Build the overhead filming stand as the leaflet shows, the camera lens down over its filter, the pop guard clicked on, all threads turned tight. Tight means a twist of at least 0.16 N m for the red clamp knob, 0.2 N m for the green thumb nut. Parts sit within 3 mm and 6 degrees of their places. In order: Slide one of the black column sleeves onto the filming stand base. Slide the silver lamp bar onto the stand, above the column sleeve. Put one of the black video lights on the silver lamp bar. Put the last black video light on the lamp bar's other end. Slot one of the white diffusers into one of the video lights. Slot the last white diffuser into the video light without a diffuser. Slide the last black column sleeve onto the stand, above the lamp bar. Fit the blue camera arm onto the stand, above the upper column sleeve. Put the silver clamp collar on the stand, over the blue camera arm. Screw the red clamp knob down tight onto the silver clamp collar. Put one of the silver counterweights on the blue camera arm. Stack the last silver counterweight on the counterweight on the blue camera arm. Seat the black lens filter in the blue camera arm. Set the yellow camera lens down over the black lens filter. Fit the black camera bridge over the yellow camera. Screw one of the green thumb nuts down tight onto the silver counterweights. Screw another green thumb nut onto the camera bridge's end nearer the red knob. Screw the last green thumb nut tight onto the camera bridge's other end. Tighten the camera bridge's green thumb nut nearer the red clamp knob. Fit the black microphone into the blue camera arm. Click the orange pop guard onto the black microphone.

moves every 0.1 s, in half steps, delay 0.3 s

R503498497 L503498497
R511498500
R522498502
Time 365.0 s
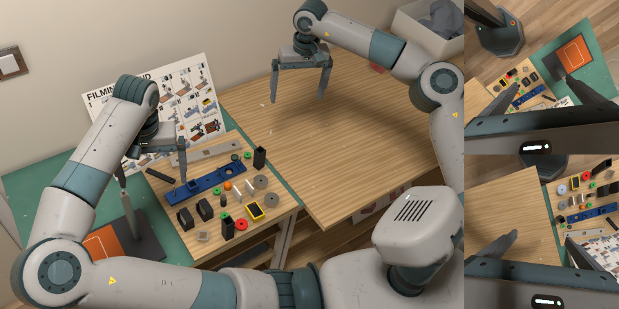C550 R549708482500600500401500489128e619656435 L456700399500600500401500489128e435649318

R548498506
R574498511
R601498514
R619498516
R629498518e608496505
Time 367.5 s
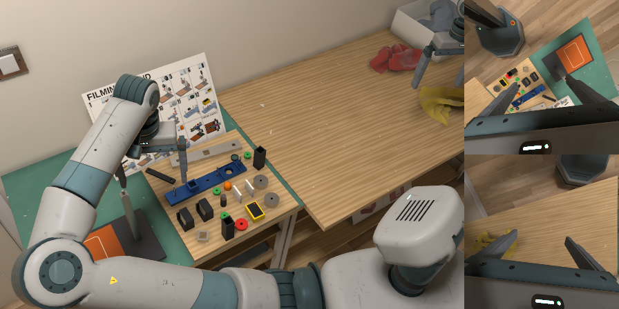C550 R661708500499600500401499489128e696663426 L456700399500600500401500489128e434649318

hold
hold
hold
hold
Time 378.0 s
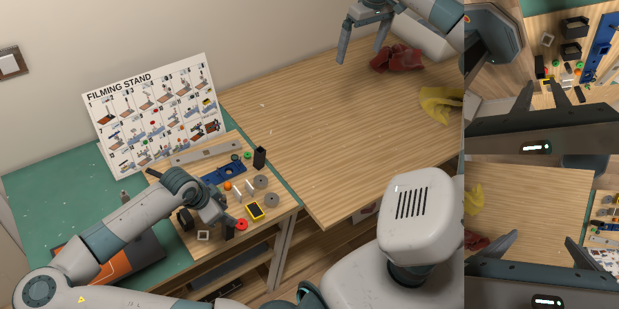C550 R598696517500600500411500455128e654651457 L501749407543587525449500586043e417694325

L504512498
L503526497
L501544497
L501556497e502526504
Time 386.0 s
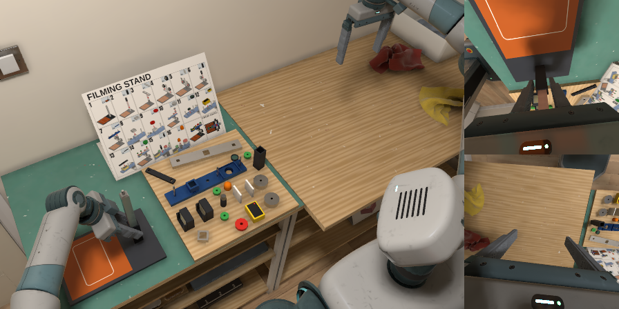C550 R598696517500600500411500455128e654651457 L435764404542587526447500585040e416699301

hold
hold
L492490492
L481482484
L458464472
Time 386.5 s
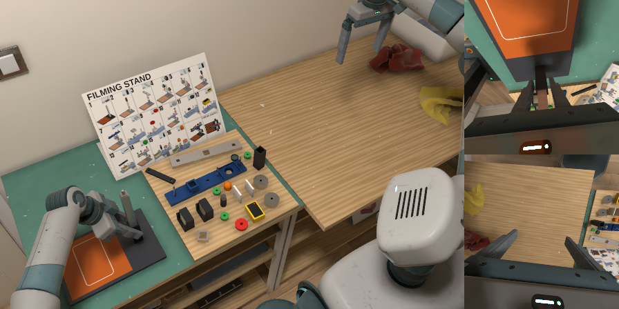C550 R598696517500600500411500455128e654651457 L435763404542587526447500585040e416699301

L445444462
L453412470
L474386485
L496366500e499462520
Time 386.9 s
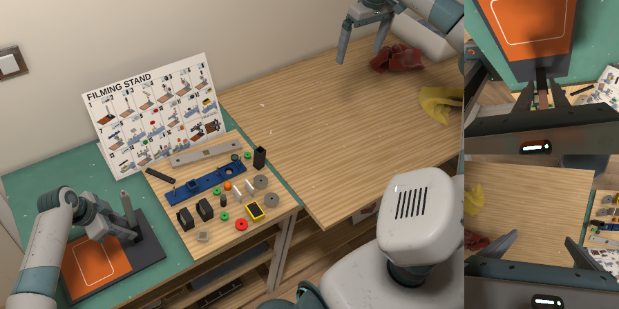C550 R598696517500600500411500455128e654651457 L429758401542587526447500585040e416698298

L505362507499502503500e498460527
L510360509e498456538
L511362511499502503500e499458544
L521370524497502503500e500454558
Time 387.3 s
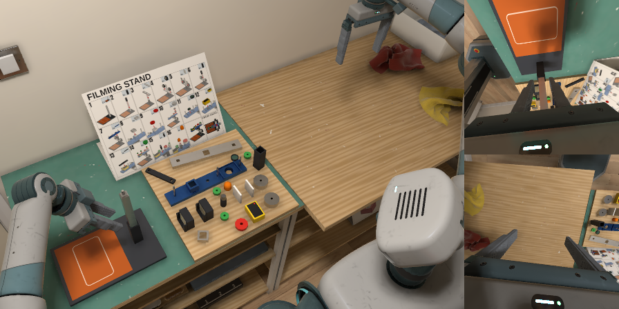C550 R598696517500600500410500455128e654651457 L426738399542587526447500585040e416693299

L535384542496502506500e503450575
L553424567493504509500e506452597
L568466587492504512500
L575512597491506515500
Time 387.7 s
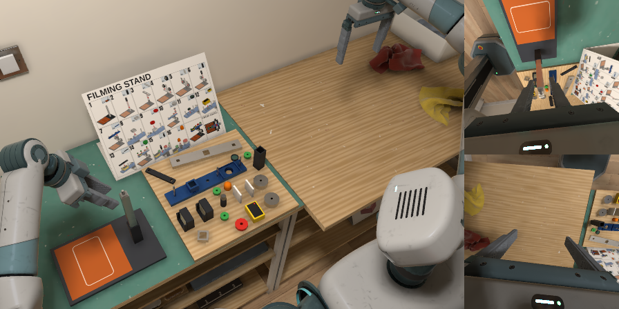C550 R598695517500600500411500455128e654651457 L429715403540588525448499586040e416685307

L575540597493506514500
L573558593493506514500
L570564592493506514516e523500607
L570568592493504514500e528502610
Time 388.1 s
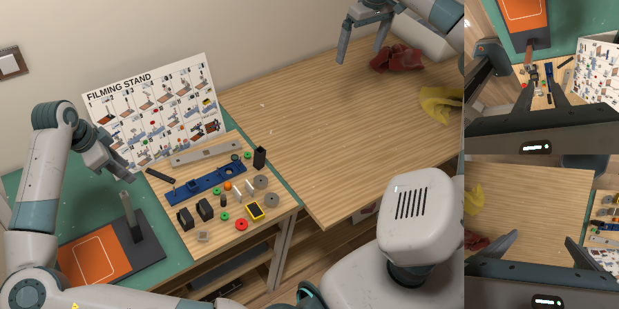C550 R598696517500600500410500455128e654651457 L440714419534592519451500587040e418680325

L570568592495504515500e533504612
L570570592495504515500e539508610
L570570590495506515500
L568570591495506513500
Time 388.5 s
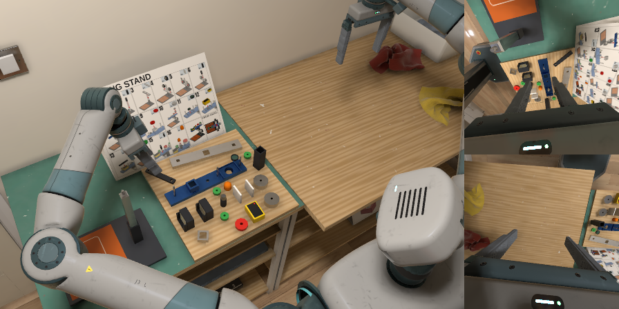C550 R598696517500600500411500455128e654651457 L453726435527595513454501589056e423680343

L568570591495506513500
L568572591495504515500
L570570590495504515500
L567570589495504515500e584522615
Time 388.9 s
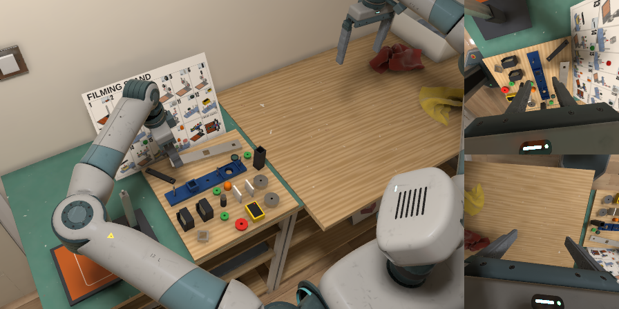C550 R598696517500600500411500455128e654651457 L464738451519598508457501590056e431682363

L567572589495506515500e593522611
L567572589495506515500
L564574588495504515500
L560568583497504514500
